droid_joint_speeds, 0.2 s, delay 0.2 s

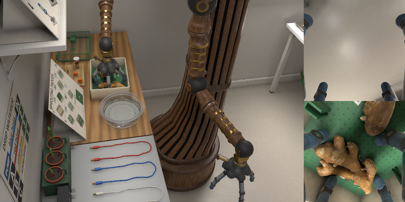R joints 40 64 -127 105 53 -64 -91, 488 -103 824, -1 3 -100, -99 13 1, 135, tips 0 -78 179, 66 0 178, 2 77 179, -74 1 179. L joints -17 -1 122 85 1 -86 -15, -43 679 715, 0 0 -100, 0 -100 0, 195, tips 0 110 179, 110 0 179, 0 -110 179, -110 0 179. Torso joints 539. Base. Camera 586 1460 2138, -17 -71 -69, -98 21 2

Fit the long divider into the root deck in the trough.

[0.00, 0.00, 0.00, 0.00, 0.00, 0.00, 0.00, 0.34, 0.000, 0.000, 0.000, 0.005, 0.000, 0.001, 0.000, 0.000, 0.000, 0.000, 0.000, 0.000, 0.00, 0.00, 0.00, 0.00, 0.00, 0.00, 0.00, 0.00, 0.000, 0.000, 0.000, 0.000, 0.000, 0.000, 0.000, 0.000, 0.000, 0.000, 0.000, 0.000, 0.000, 0.000, 0.000, 0.00]
